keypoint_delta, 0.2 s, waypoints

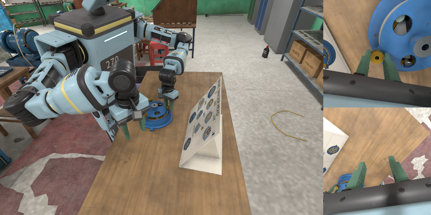R -117 431 427, 0 100 0, -78 0 -63, 50. L 1 659 841, 0 100 0, -76 0 65, 27. Base. Camera 745, -4 62 79, 100 6 0

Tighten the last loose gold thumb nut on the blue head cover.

R500499500500501500500501500 L501500499528500490471501514 B500500500
